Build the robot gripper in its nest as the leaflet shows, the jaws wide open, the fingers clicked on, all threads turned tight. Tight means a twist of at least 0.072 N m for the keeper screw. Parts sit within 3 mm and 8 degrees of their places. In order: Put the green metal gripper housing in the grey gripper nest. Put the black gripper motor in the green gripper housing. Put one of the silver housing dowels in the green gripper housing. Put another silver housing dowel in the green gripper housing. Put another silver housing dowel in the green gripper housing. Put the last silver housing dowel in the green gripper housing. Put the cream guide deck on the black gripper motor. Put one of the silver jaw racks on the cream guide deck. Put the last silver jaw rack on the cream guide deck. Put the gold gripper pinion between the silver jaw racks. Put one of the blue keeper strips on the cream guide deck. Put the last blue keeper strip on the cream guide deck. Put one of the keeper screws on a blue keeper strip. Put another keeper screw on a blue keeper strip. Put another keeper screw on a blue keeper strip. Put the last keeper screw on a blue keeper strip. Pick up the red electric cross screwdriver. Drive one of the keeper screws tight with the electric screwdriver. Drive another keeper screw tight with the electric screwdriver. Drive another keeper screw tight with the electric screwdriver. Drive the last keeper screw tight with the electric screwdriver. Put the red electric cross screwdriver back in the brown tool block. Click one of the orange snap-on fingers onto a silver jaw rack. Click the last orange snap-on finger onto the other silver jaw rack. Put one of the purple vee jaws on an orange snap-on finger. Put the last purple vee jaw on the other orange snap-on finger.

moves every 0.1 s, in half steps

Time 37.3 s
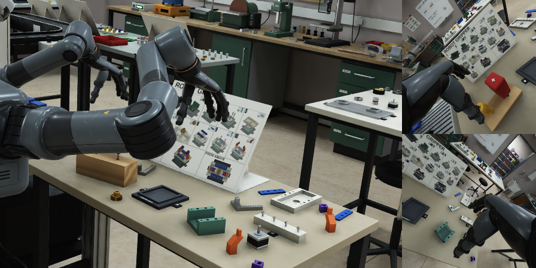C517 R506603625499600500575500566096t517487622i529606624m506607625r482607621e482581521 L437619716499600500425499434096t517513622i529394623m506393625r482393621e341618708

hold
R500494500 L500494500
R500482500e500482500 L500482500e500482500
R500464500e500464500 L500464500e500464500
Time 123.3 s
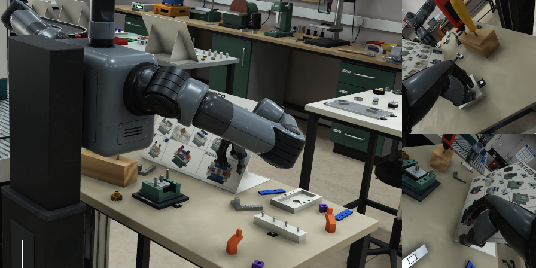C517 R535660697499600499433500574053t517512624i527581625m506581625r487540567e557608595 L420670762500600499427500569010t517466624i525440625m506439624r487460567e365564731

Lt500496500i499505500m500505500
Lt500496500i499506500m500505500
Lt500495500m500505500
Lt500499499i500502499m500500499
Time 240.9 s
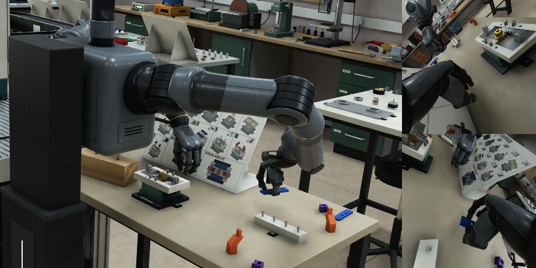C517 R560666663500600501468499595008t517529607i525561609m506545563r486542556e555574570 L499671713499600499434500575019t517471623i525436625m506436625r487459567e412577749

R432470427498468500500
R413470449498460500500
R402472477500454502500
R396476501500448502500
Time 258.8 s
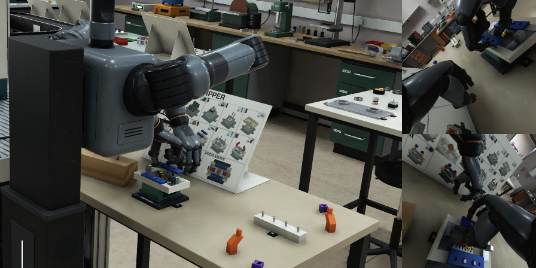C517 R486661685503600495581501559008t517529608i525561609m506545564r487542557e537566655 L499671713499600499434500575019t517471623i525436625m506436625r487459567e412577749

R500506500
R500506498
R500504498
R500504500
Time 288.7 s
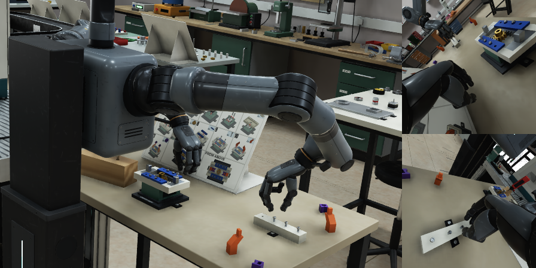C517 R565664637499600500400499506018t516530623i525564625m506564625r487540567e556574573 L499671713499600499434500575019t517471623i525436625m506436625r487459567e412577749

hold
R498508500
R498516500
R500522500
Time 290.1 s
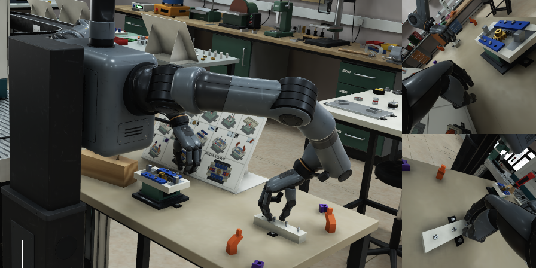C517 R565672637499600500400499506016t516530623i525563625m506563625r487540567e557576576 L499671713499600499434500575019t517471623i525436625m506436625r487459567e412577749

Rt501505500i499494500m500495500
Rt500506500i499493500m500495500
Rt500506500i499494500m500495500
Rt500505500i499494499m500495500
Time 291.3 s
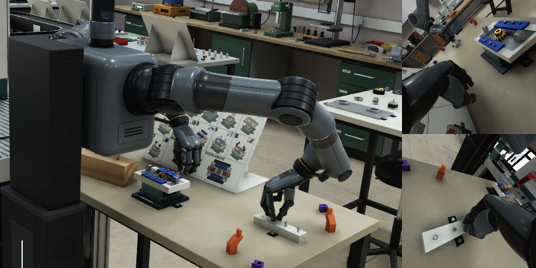C517 R565671637499600500400499506000t517538623i524553625m506555625r487540562e557576576 L499671713499600499434500575019t517471623i525436625m506436625r487459567e412577749

Ri500502500m500499499r500501499
Rt501505499
Ri500501500
Rt501506499i500498500
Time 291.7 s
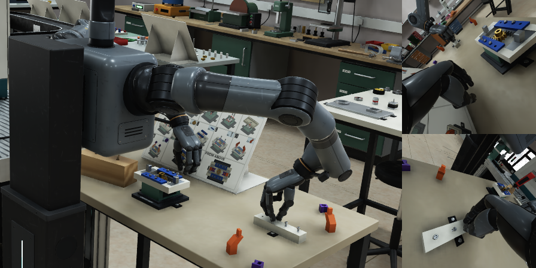C517 R565671637499600500400499506000t517539623i524555626m506556625r487541561e557576576 L499671713499600499434500575019t517471623i525436625m506436625r487459567e412577749

Rt501506498
Rt501507498
hold
hold
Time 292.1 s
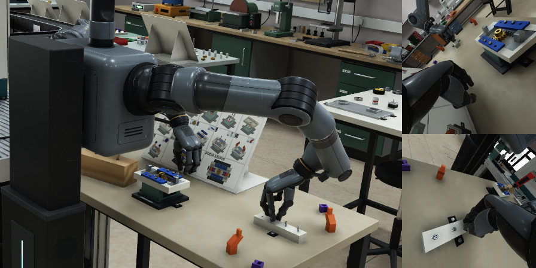C517 R565671637499600500400499506000t518541623i524555626m506557625r487541561e557576576 L499671713499600499434500575019t517471623i525436625m506436625r487459567e412577749

hold
R498496500
R498492500
R500486500
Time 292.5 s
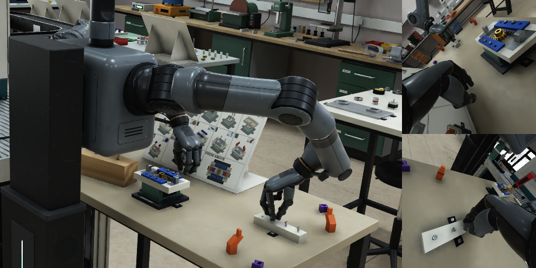C517 R565671637499600500400499506000t518541623i524555626m506557625r487541561e557576576 L499671713499600499434500575019t517471623i525436625m506436625r487459567e412577749

R500484500
R500482500
R500482500
R500482500
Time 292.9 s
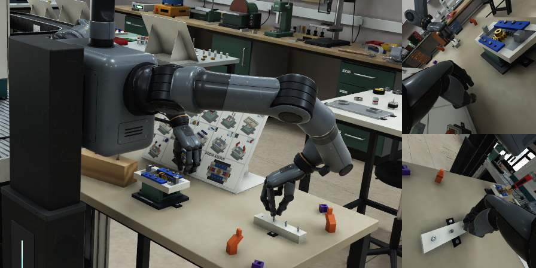C517 R565667637499600500400499506000t518541623i524555626m506557625r487541561e557574574 L499671713499600499434500575019t517471623i525436625m506436625r487459567e412577749

R500484500
R500490500
hold
hold
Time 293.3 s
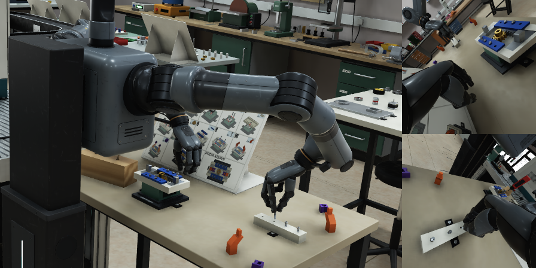C517 R565665637499600500400499506000t518541623i524555626m506557625r487541561e556573574 L499671713499600499434500575019t517471623i525436625m506436625r487459567e412577749

R494490501
R487478504500498502500
R466466514500494502500
R441460523500490502500
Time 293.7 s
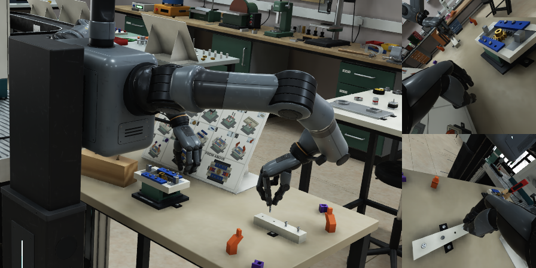C517 R561661638499600500400499504000t518541623i524555626m506557625r487541561e556572573 L499671713499600499434500575019t517471623i525436625m506436625r487459567e412577749

R423460532500488500500
R411464537500486502500
R406470540500484502500
R404476540500484502500e510492531
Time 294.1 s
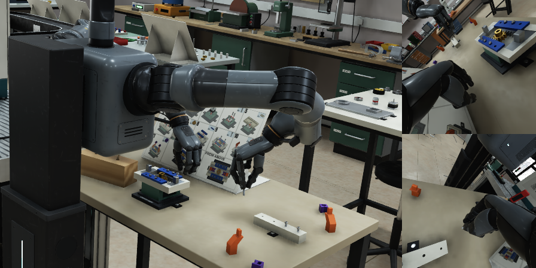C517 R540652647498600500400498491000t518541623i524555626m506557625r487541561e556570574 L499671713499600499434500575019t517471623i525436625m506436625r487459567e412577749

R402478540501484504500e513496536
R402478540501484504500
R402482540501484504500
R402482540501484504500
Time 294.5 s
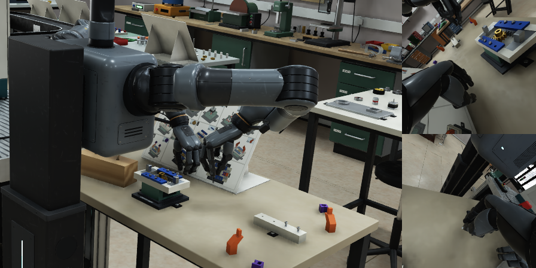C517 R522649654497600500402497481000t518541623i524555626m506557625r487541561e559570584 L499671713499600499434500575019t517471623i525436625m506436625r487459567e412577749

R402482540502484502500
R402484540502484502500
R402486540501484504500
R402486540501484504500e501508593
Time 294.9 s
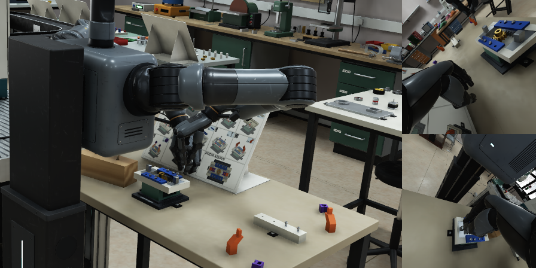C517 R498645664495600499406495468000t518541623i524555626m506557625r487541561e562573601 L499671713499600499434500575019t517471623i525436625m506436625r487459567e412577749

R402492540501484504500e492504603
R402498540500484502500e486510604
R409508537500486502500
R422518530501488504500
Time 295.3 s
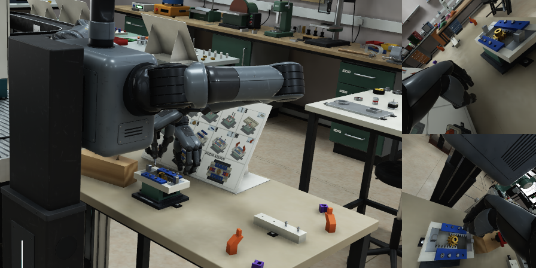C517 R480645671494600498409494458000t518541623i524555626m506557625r487541561e558575623 L499671713499600499434500575019t517471623i525436625m506436625r487459567e412577749

R453526519502492502500
R481532508502496502500
R496530501
R502522500
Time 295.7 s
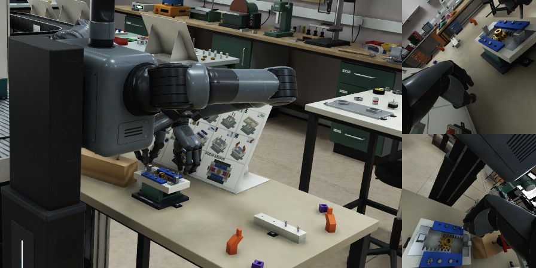C517 R473651673493600499411493454000t518541623i524555626m506557625r487541561e555580631 L499671713499600499434500575019t517471623i525436625m506436625r487459567e412577749

R502512500
hold
hold
hold
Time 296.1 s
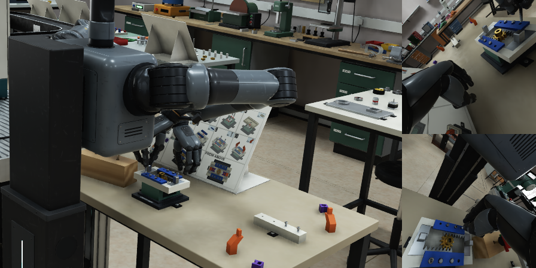C517 R473652673493600499411493454000t518541623i524555626m506557625r487541561e556581631 L499671713499600499434500575019t517471623i525436625m506436625r487459567e412577749

R500500500501500494500
R498500500500500490500
R496502501501500492500
R498502500
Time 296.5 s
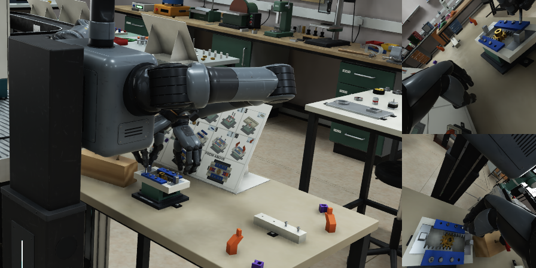C517 R473653674498600499411498454000t518541623i524555626m506557625r487541561e555579633 L499671713499600499434500575019t517471623i525436625m506436625r487459567e412577749

hold
hold
hold
hold
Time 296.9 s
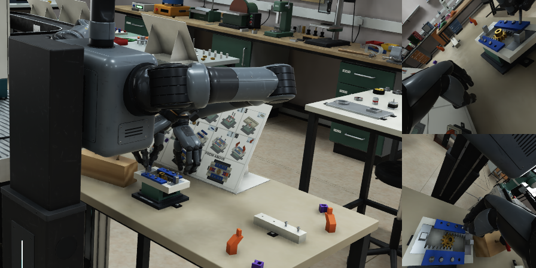C517 R473653673498600499411498454000t518541623i524555626m506557625r487541561e555579633 L499671713499600499434500575019t517471623i525436625m506436625r487459567e412577749

hold
hold
R500502498
R500504498
R500506500
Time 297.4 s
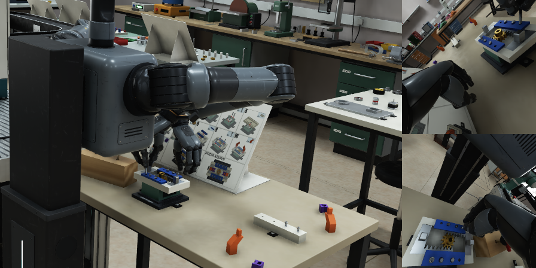C517 R473653673498600499411498454000t518541623i524555626m506557625r487541561e555579633 L499671713499600499434500575019t517471623i525436625m506436625r487459567e412577749

R500506500
R500506500
R500506500
hold
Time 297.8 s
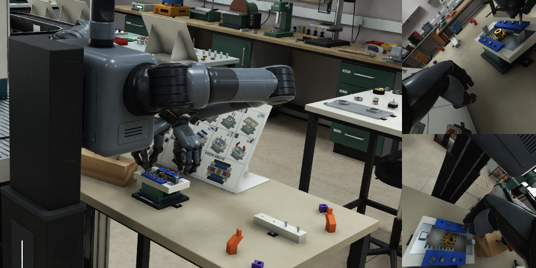C517 R473655673498600499411498454000t518541623i524555626m506557625r487541561e554580633 L499671713499600499434500575019t517471623i525436625m506436625r487459567e412577749

hold
hold
R500502500
R500506500
R500512500
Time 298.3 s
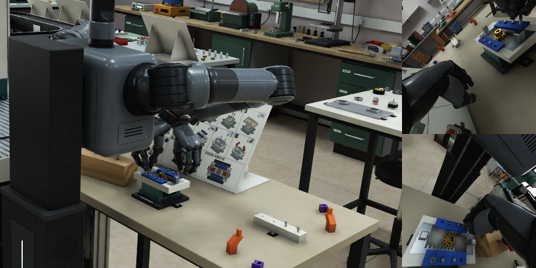C517 R473655673498600499411498454000t518541623i524555626m506557625r487541561e554580633 L499671713499600499434500575019t517471623i525436625m506436625r487459567e412577749

R500514500
R502514500
R502514500
R500510500
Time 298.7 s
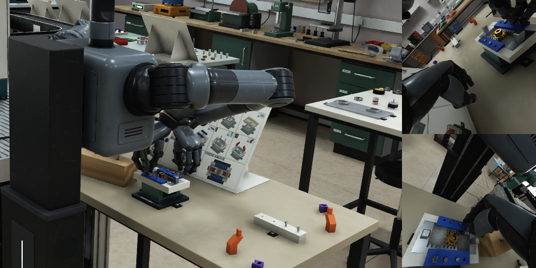C517 R473658673498600499411498454000t518541623i524555626m506557625r487541561e554582634 L499671713499600499434500575019t517471623i525436625m506436625r487459567e412577749

R498506500
hold
R500500500
Rt500501500i500498500
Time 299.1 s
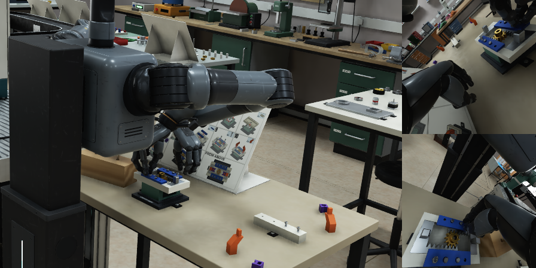C517 R473659674498600499411498454000t518541623i524555626m506557625r487541561e554582634 L499671713499600499434500575019t517471623i525436625m506436625r487459567e412577749

hold
Rm500499499
Rt500502499i500501500m500499500
Rt500501499m500501500
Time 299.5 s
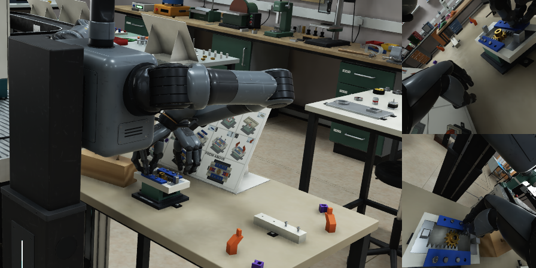C517 R473659674498600499411498454000t517539624i524553626m506557625r487541561e554582634 L499671713499600499434500575019t517471623i525436625m506436625r487459567e412577749

Rt500500499i500504500m500502500
Rt500499500i500505501m500502500
Rt501498500i501506501m500503500
Rt500494500i501511501m500505500r500500501
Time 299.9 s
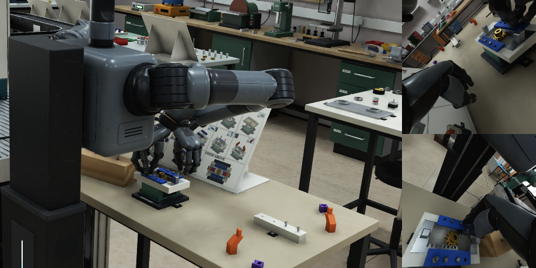C517 R473659674498600499411498454002t517538623i524553626m506559625r487541561e554582634 L499671713499600499434500575019t517471623i525436625m506436625r487459567e412577749

Rt500489500i502517499m500509499r500499503
Ri501509498m500505499r500499504
Rt500496501i501508497m500501500r500500504
Ri500501498r500500503
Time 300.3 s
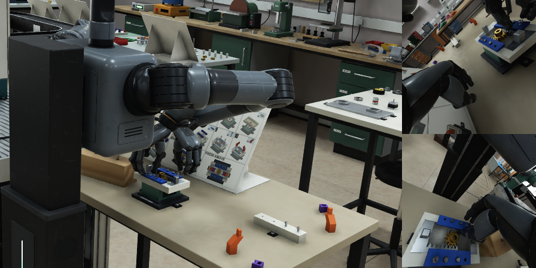C517 R473659674498600499411498454021t517528623i525565624m506566624r487540564e554582634 L499671713499600499434500575019t517471623i525436625m506436625r487459567e412577749

Rt500501500i500499500
Rm500499500
R500492500
R500482500
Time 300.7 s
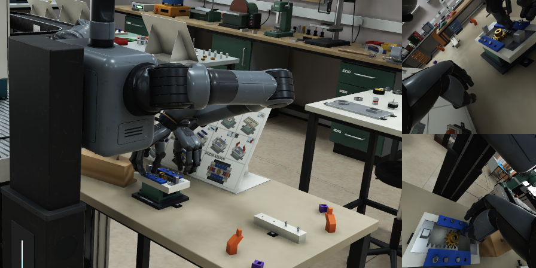C517 R473659674498600499411498454019t517529624i525564624m506564625r487540566e554582634 L499671713499600499434500575019t517471623i525436625m506436625r487459567e412577749

R500470500
R500462498
R500474498
R500490500
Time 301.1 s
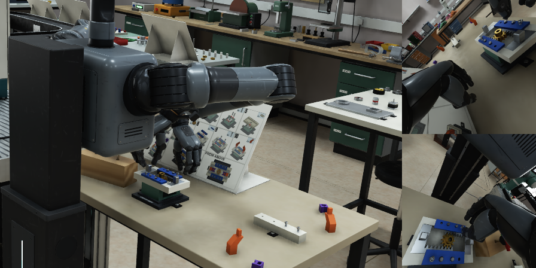C517 R473652673498600500411498454018t517529623i525564624m506564625r487540566e555579633 L499671713499600499434500575019t517471623i525436625m506436625r487459567e412577749

hold
hold
R511498494498498500500
R524496487500494500500
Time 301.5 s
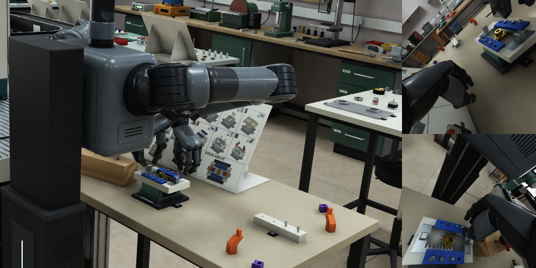C517 R474652673498600499411498454018t517529623i525564624m506564625r487540566e555579632 L499671713499600499434500575019t517471623i525436625m506436625r487459567e412577749

R549498479500488500500
R574500468500482500500
R590504461500478498500
R598508456500474498500
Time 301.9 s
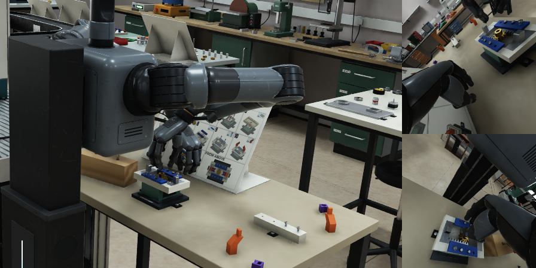C517 R488652667498600500418498443018t517529623i525564624m506564625r487540566e559577622 L499671713499600499434500575019t517471623i525436625m506436625r487459567e412577749

R600510455500474498500
R600512455500474498500
R600512455498474498500
R602512455498474498500e503480451
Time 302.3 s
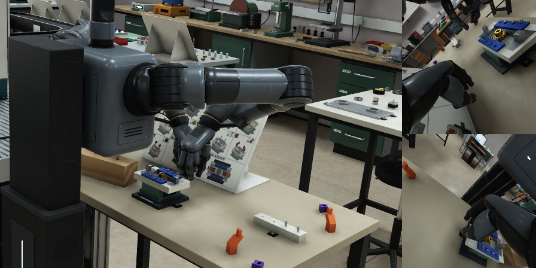C517 R510654658498600500430499429018t517529623i525564624m506564625r487540566e561575608 L499671713499600499434500575019t517471623i525436625m506436625r487459567e412577749

R602512455500474498500
R602512455500474498500
R602512455498474498500
R602512455500474498500
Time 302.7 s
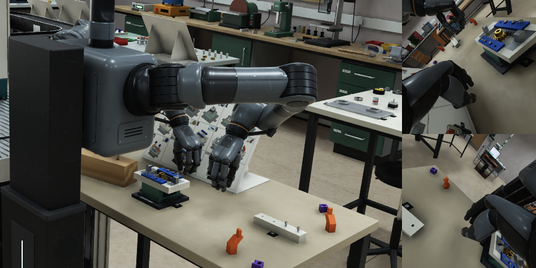C517 R531657648498600499445499417018t517529623i525564624m506564625r487540566e561571597 L499671713499600499434500575019t517471623i525436625m506436625r487459567e412577749

R600514457500474498500
R600514457500474498500
R602514455500476498500
R600516455500476498500
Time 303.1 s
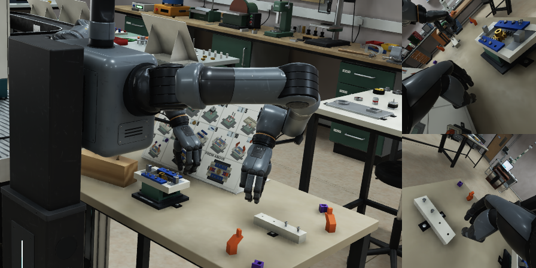C517 R553660639498600500461499408018t517529623i525564624m506564625r487540566e560570589 L499671713499600499434500575019t517471623i525436625m506436625r487459567e412577749

R592516459500476498500e496490489
R581516465500478498500e497490494
R559514477500484498500e499500494
R534512486500492498500
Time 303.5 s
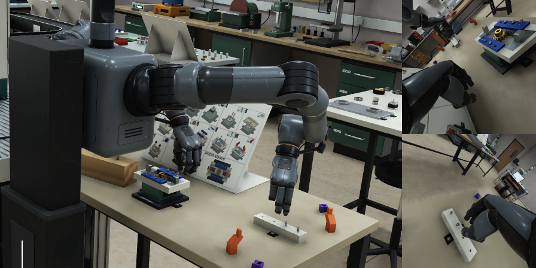C517 R570663632498600500476499403018t517529623i525564624m506564625r487540566e560569587 L499671713499600499434500575019t517471623i525436625m506436625r487459567e412577749

R515508493500496498500
hold
hold
hold
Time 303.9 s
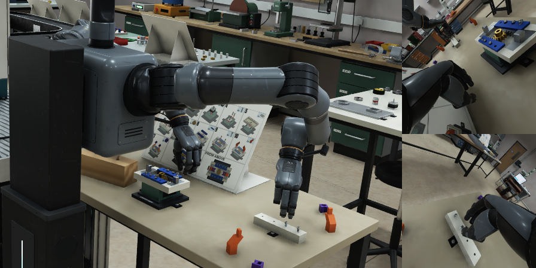C517 R572664631499600499477499403018t517529623i525564624m506564625r487540566e560570587 L499671713499600499434500575019t517471623i525436625m506436625r487459567e412577749

hold
R500506500
R500514500
R500522500
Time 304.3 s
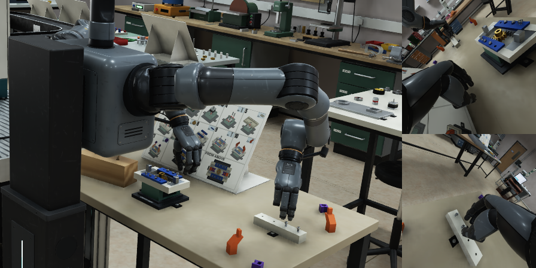C517 R572666631499600499477499403018t517529623i525564624m506564625r487540566e560570587 L499671713499600499434500575019t517471623i525436625m506436625r487459567e412577749

R500526500
R498524500
R500516500
R500510500
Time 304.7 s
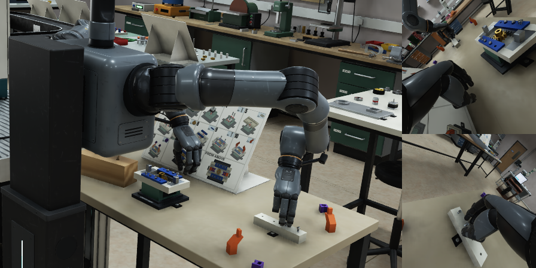C517 R572671631499600499477499403018t517529623i525564624m506564625r487540566e561573589 L499671713499600499434500575019t517471623i525436625m506436625r487459567e412577749

hold
hold
R500500500
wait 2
Rt500504500i500496500m500495500
hold
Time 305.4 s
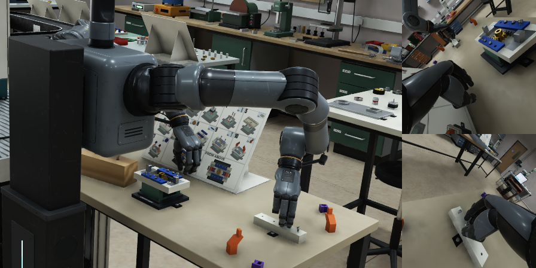C517 R572671631499600500477499403017t517530623i525563625m506563625r487540566e561573589 L499671713499600499434500575019t517471623i525436625m506436625r487459567e412577749

Rt500504500i500495500m500495500
Rt500504500i500495500m500494500
Rt499504500i500495500m500495500
Rt499504500i500495500m500494500
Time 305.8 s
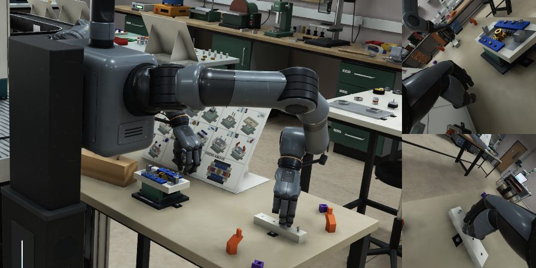C517 R572671631499600500477499403004t517536624i524556625m506555625r487540566e561573589 L499671713499600499434500575019t517471623i525436625m506436625r487459567e412577749

Rt500504500i500495500m500495500
Rt500501500m500498500
Rt501504499i500498499m500498499
Rt501507498m500498498r500500497
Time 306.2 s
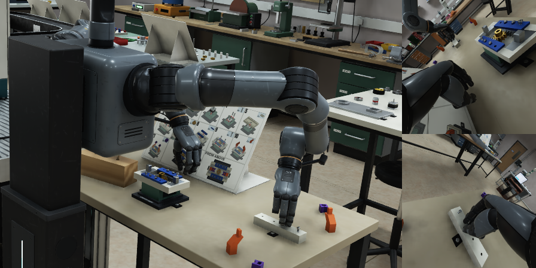C517 R572671631499600499477499403001t517537624i524554625m506553625r487540566e561573589 L499671713499600499434500575019t517471623i525436625m506436625r487459567e412577749

Rt501506498
Ri500497499m500497499r500500497
Rt500504499i500496499r500500497
hold
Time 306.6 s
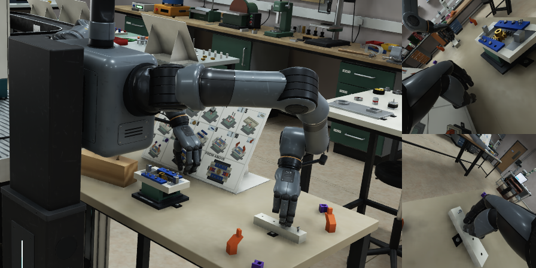C517 R572671631499600499477499403000t517538623i524555625m506553625r487540562e561573589 L499671713499600499434500575019t517471623i525436625m506436625r487459567e412577749

Rr500501498
Rt500505499i500501500m500502500
Rt501506498
Rt501507498m500501500
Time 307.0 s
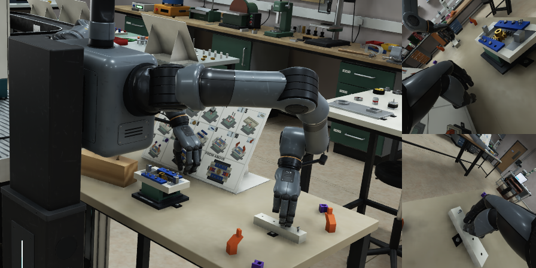C517 R572671631499600500477499403000t517539623i524556625m506555625r487541561e561573589 L499671713499600499434500575019t517471623i525436625m506436625r487459567e412577749

Rt501508497i500498499m500499499
Rm500498499
Ri500498499m500497499
hold
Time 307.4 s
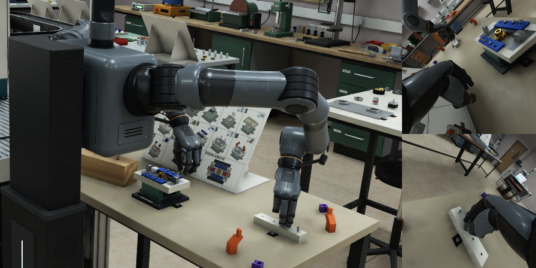C517 R572671631499600500477499403000t518542622i524558625m506555625r487541561e561573589 L499671713499600499434500575019t517471623i525436625m506436625r487459567e412577749

hold
hold
hold
R500496500
